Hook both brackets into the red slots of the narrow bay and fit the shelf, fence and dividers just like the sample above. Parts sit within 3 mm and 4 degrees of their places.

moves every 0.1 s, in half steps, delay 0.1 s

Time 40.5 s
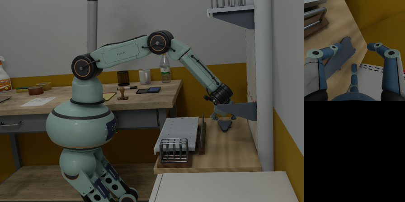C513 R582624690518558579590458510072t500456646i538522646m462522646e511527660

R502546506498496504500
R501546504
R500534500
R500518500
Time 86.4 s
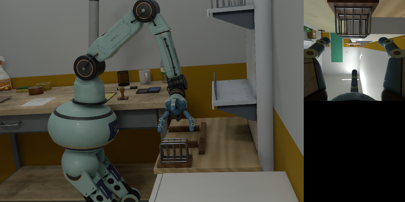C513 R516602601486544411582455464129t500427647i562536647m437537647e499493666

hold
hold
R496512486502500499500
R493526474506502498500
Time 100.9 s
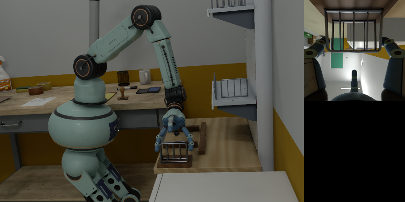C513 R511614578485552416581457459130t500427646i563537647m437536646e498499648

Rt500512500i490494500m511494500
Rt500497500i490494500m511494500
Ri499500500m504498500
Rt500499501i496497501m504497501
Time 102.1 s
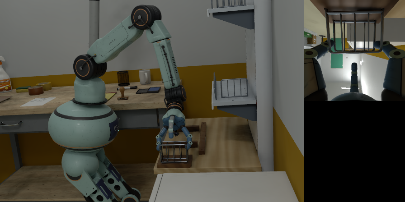C513 R511614578485552416581458459091t500437646i550531645m467519645e498500648

R500482500i488485501
R501468502
R501460504
R501454509t499513501i489484500
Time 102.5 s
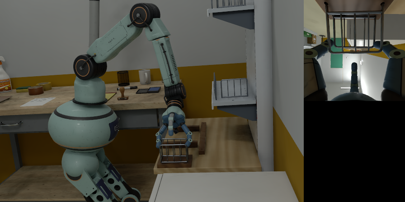C513 R511609578485552416581457459092t500436646i550532646m467519645e495495650

R505434518
R510416534497500502500
R519414559491500501500t499513501i490483500
R527424578487500502500
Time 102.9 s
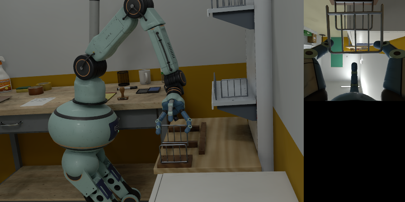C513 R514592586486550414581456461091t500436646i550531645m467519645e488483659

R531428585483500504500
R532428589483500504500
R530428590482500502500
R531430587482502502500
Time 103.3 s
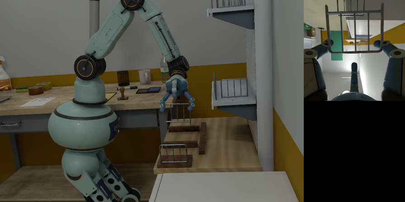C513 R520577603485540410582454466092t500436646i552531645m467519645e485477673

R533430588482502502500
R533428588482500502500
R531430587482500502500
R531430587482500502500t499513501i489483501
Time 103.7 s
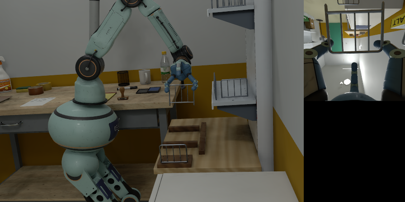C513 R527560625485527405583451473092t500436646i552530645m467519645e483475683

R537430586483500504500t499513501
R543432581483500504500t499513501
R564440568484500501500t499513501
R587452553487500502500t499513501
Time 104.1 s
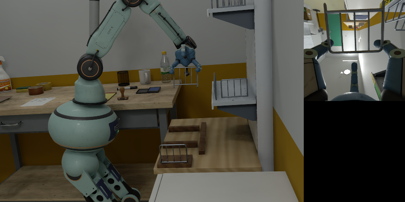C513 R535546641485517403584450478092t500436646i553530646m467519645e485476691

R605470525489500502500t499513501
R616486503t499513501
R621496488t499513501
R620504479t499513501
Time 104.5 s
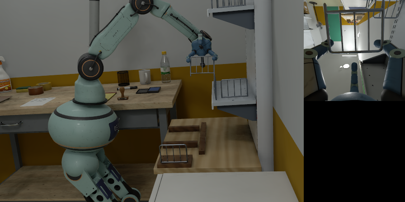C513 R562540645483511402584449480092t500436646i553530646m467519645e498490693

R616512480502498499500t499513501
R606522483508498497500t499513501
R567542497519496497500t499513501
R529560508528496496500t499513501
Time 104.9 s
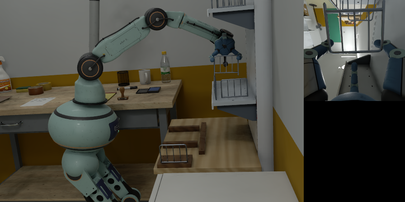C513 R582543643483516403583449477092t500436646i553530646m467519645e510508693

R505556511527498494500t499513501
R502546511523498495500t499513501
R503526505515498497500t499513501
Rt499513501
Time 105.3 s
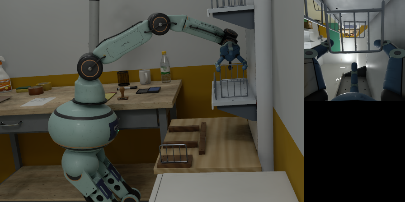C513 R583555645485534407582452469092t500436646i553530646m467519645e510508693

Rt499513501
Rt499513501i487484501
R499500498t499513501
R495504489502500496500t499513501
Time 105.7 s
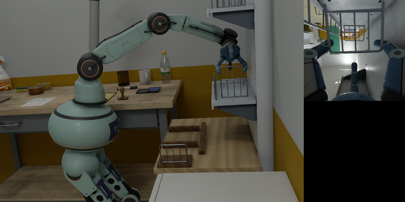C513 R583555645485536408582452468092t500436646i553530646m467519645e510508693

R492506481506500494500t499513501
R492506477507502493500t499512501
R491504479507502493500t499512501
R494506487t499513501
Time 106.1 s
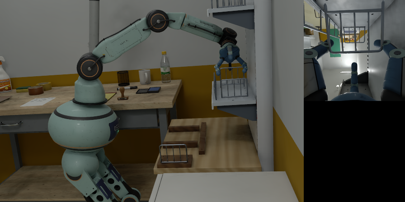C513 R582557640487541410579449465092t500436646i553530646m467519645e508504690

R498508497t499513501
R500508500t499513501
R500508500t499512501
R500508500t499512501
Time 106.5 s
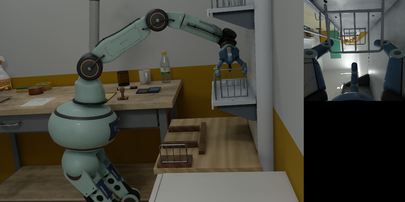C513 R582559640487541410579449465092t500436646i553530646m467519645e508504690

R500508500t499512501
R500508500t499512501
R500510500t499512501
R500510500t499512501
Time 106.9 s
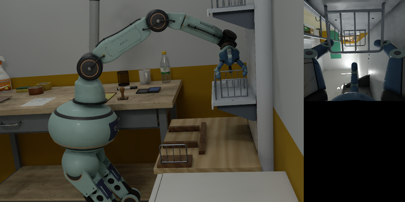C513 R582561640487541410579449465092t500436646i553530646m467519645e509505690

R500508500t499512501
R500504500t499512501
Rt499512501
Rt499512501
Rt499512501
Rt499512501
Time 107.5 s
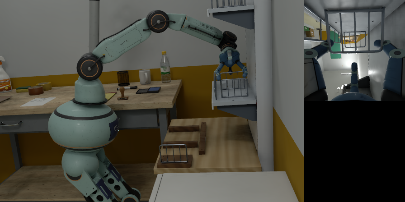C513 R582562640487541410579449465092t500436646i553530646m467519645e509505690

Rt499512501
Rt499512501
Rt499512501
Rt499511501i488486501
Rt499504501i495494501
Rt500499500i501500500m499500500
Rt500497500i503501500m497502500
Rt500496499i504501500m495503500
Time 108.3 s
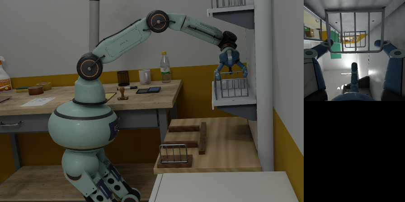C513 R582561640487541410579449465097t500433646i555533645m466519645e509505690

Rt500488500i511505501m479512501
Rt500490500i513506501m475514501
Rt500495500i511506500
Rt500499500i501500500
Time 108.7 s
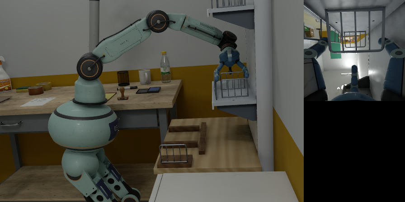C513 R582561640487541410579449465129t500426647i568539646m444532647e509505690

Rt500501500i493496501m496503500
Rt500498500i495497501m496503500
R497498499t500496499i499500500m495503500
R497494499
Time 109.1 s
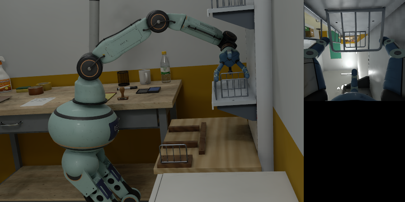C513 R582561640487541410579449465129t500426647i563536647m438536647e509505690

R498482501496500501500t500496499
R499470503489500502500t500496499
R500462507487500502500t500499500
R502462513485500503500t500502501
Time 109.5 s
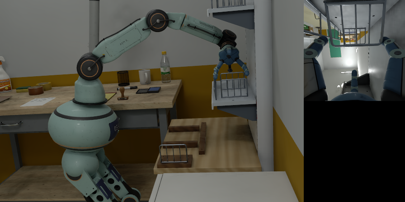C513 R581555640486535407579448468135t500422646i564537647m436537647e509504691

R503466527487500502500t500503501
R505474544488500500500
R506480549489500502500
R505484544491500501500
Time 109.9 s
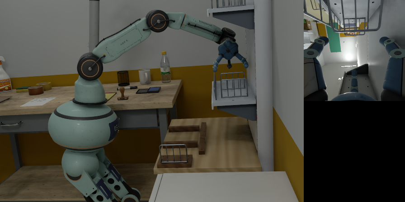C513 R582549649486527405580446473133t500424647i564537647m436537647e509506695

R501490528
R500496512498500501500
R500500500498500501500
hold
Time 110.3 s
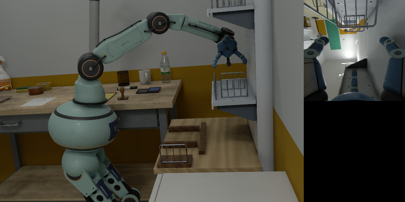C513 R583547652486524404580446475133t500424647i564537647m436537647e510508697

R498500501
R474498505
R443498508
R411496513
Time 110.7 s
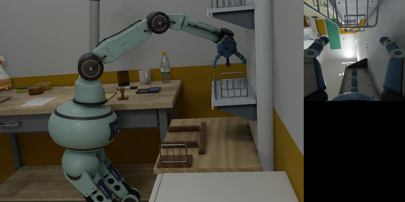C513 R577547653486524404580446475133t500425647i565537647m436537647e506501697

R391496519
R378496522
R376496521t500503500i499499500m501499500
R376494511502500499500t500503501i495497501m505497501
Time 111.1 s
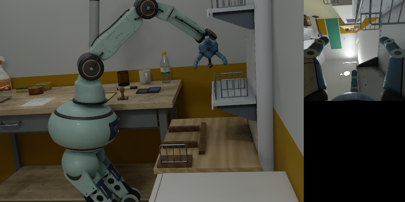C513 R552547657487524404580446476133t500425647i564537647m436537647e491483697

R382494495502496499500t500502500i499499500m501499500
R416510459502492499500t500503500i495497501m505497501
R458534420502488499500t500500499i501501500m499501500
R485552400503492501500
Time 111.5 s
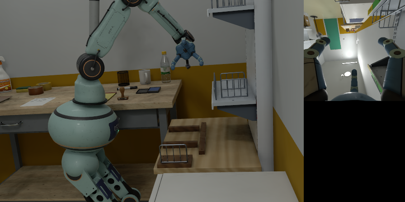C513 R534548652494524403581445481125t500429647i561535647m439535647e479472693

R491560394
R483562394506502501500t500499500
R475560395506504501500
R466558396508506502500
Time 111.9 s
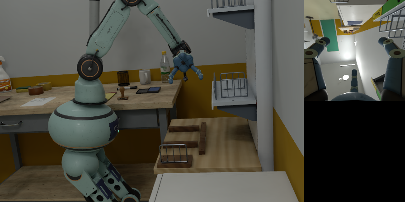C513 R530563626494527404582446480129t500427646i562536647m438536647e484475684

R457558401509506503500
R450562408509506503500
R444566415510506505500
R446574425513506506500
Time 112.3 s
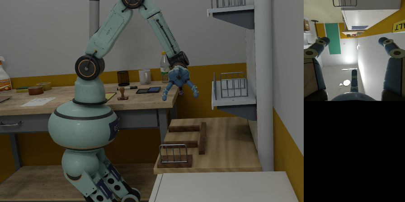C513 R519576605488533406582450472129t500427646i563536647m438536647e487479673

R455584434515504505500
R474594434514504503500
R498594435512502500500
R505580445508500497500
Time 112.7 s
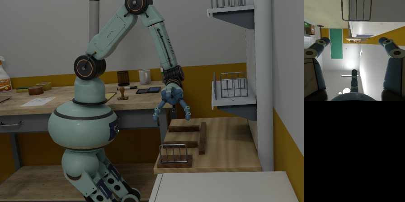C513 R512594593485541410582455465129t500427646i563536647m437536647e494489661

R500562460
R499534479
hold
R500500500
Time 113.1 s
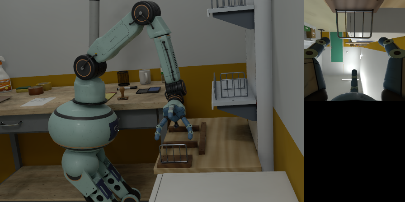C513 R513605585485543411582455464129t500427646i563536647m437536647e498496655

hold
hold
R498506487506500498500
R496514472512500500500
R495518463513500498500
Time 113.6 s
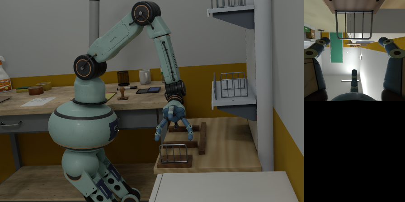C513 R512606583485547413582456463129t500427646i563536647m437536647e497495653

R495520460512502497500
R495520463509502499500
R494520466504500499500
R494520468
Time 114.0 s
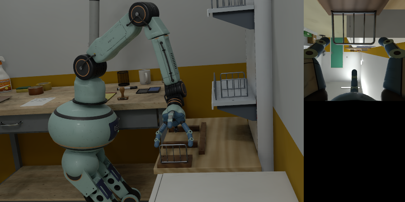C513 R511611574485553417581458459129t500427646i563536647m437536647e495498647

R496518472
R497512481
hold
R500500500
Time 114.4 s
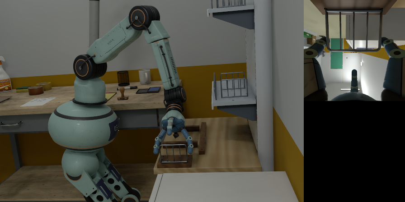C513 R510614570485553417581458459129t500427646i563536647m437536647e495500644

Rt500505500i498499499m502499499
Rt500513500i491494499m509495499
hold
Rt500505500i490494500m510494500
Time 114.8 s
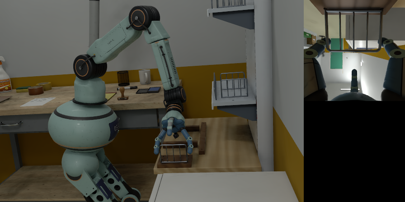C513 R510614570485553416581458459116t500434646i557533646m443533647e495500644

Rt500493500i489494500m511494500
Rt500497501i495497501m504497501
Rt500506502i493495501m507496501
Rt500516501i492494501m510494500
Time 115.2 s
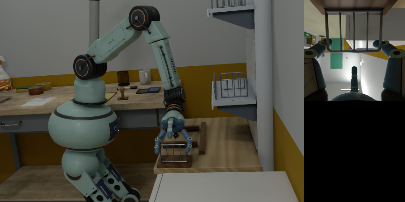C513 R510614570485553416581458459106t500431647i551530646m452528647e496500644

Rt500515501i491492501
Rt500517500i486487500m512493499
Rt500513500i485486500
Ri485485499m505497499
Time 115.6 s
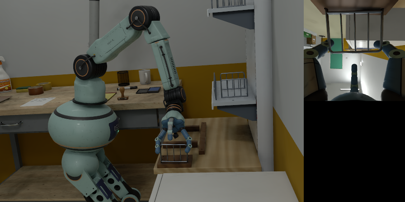C513 R510614570485553416581458459093t500437647i551532646m463521646e496500644

hold
hold
R500486500i488484500
R500470500
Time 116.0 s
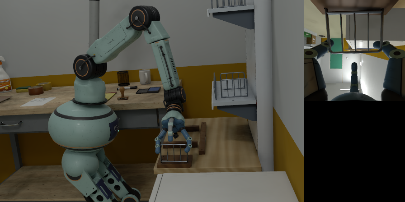C513 R510612570485553416581458459091t500436646i550531645m467519646e495499644

R501460502
R502454506t499513501i489483500m499501500
R503440519t499512501i490483501m498501501
R507422533497500499500t499512501i491483501
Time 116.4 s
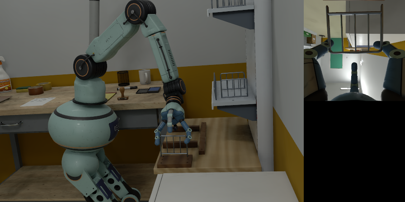C513 R511602572486553416581458459092t500436646i550531645m466519646e490491648

R515424560494500502500t499512501i491484501m498501501
R525432586489500502500t499513501i489482500m500500499
R529442600487500502500t499513501i487482500m501499499
R530444602487500502500t499513501
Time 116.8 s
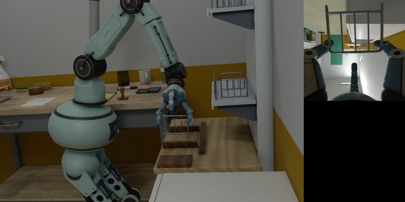C513 R515586589486547413581455463093t500436646i552530646m465520646e487481662

R528446599488502503500t499513501i487482500
R529448600488502503500t499513501
R530448602487500502500
R530446602487500502500
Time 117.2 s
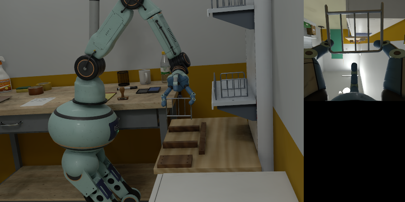C513 R522574611485538409582453467093t500436646i552530646m466519646e485477675

R529444603485502503500
R530446602485502503500
R530446602487500502500
R532444604487500502500t499513501i488482500
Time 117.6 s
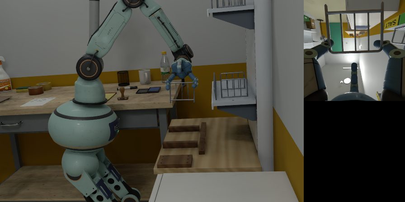C513 R529560636485528405583451472093t500436646i552530646m466519646e484476686

R529446600485500503500t499513501
R531448599485500503500t499513501
R534446600487500502500t499513501
R540448598487500502500t499513501i487483500
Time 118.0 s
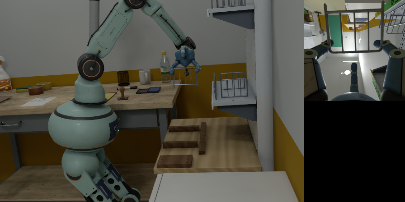C513 R536548658485518403583450477093t500436646i552530646m466519646e485477696

R558452586487500502500t499513501
R580460567487500502500t499513501
R602474539t499513501
R617488512496500501500t499513501
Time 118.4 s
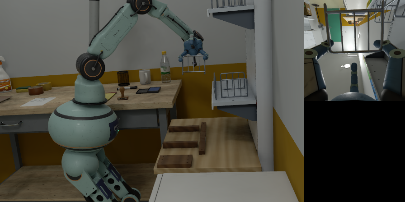C513 R551540670484512402584449480093t500436646i552530646m466519646e493487704

R623498491t499513501
R621502481t499513501
R616508480500496500500t499513501
R606516483504496499500t499513501
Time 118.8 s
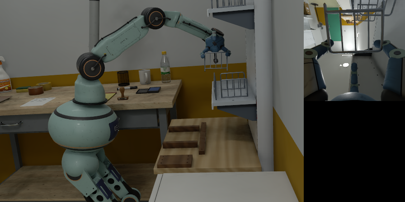C513 R577540668483512402584449479093t500436646i552530646m466519646e508508705

R577532493512496497500t499513501
R540554503523498495500t499513501
R514560510527498494500t499513501
R505552511526498495500t499513501
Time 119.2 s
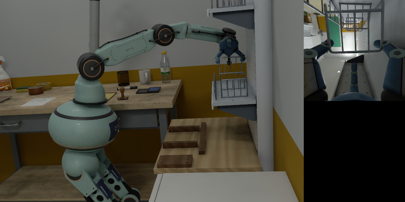C513 R587552669484530406582451471093t500436646i552530646m466519646e514522706

R503536508519498497500t499513501
Rt499513501
Rt499513501
Rt499513501
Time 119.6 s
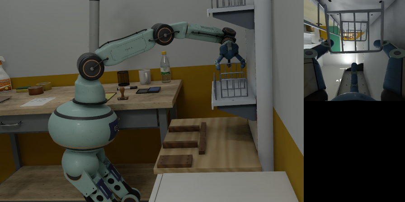C513 R588555669485536408582452468093t500436646i552530646m466519646e514521706

R500500500t499513501
R498502494502500499500t499513501
R496504486506500494500t499513501
R493504478507502493500t499513501
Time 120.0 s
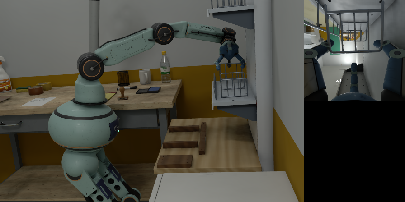C513 R587556668486537408581451468093t500436646i552530646m466519646e513518705

R493504478507502493500t499513501
R494506483506502494500t499513501
R497506492505500497500t499513501
R499508498t499513501
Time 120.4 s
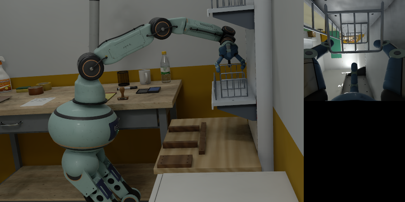C513 R586557664487542410579449465093t500436646i552530646m466519646e512514702

R501508502t499513501
R501508502t499513501
R500508500t499513501
R500508500t499513501
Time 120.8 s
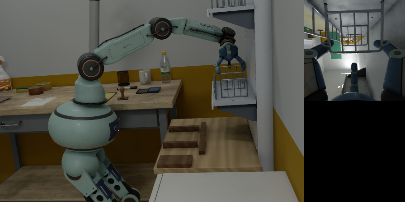C513 R586559665487542410579449465093t500436646i552530646m466519646e512514702

R500508500t499513501
R500508500t499513501
R500510500t499513501
R500508500t499513501
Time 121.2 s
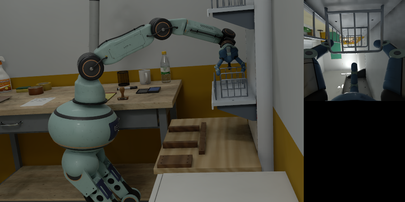C513 R586561665487542410579449465093t500436646i552530646m466519646e512515702

Rt499513501
Rt499513501
Rt499513501
Rt499513501
Rt499507501i493492501
Rt500499500i500500501
Rt500498500i502501500m498501500
Rt500496500i503501500m496502500
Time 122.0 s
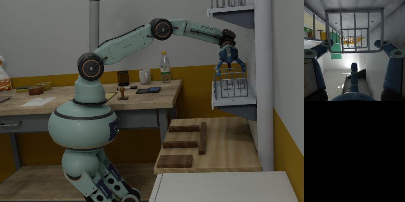C513 R586562665487542410579449465097t500433646i555533646m465520646e512515702

Rt500493500i507503501m485509501
Rt500488500i512506501m475515501
Ri512506500
Rt500501500i503501500
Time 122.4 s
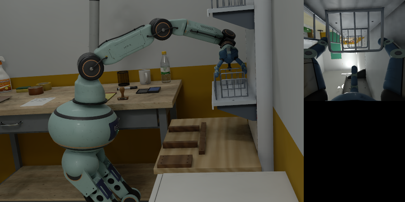C513 R586561665487542410579449465127t500425647i566538646m444532647e512515702

Rt500503500i495497500
Rt500505500
R498498501t500499500i501500500m495503500
R497494499i503502500
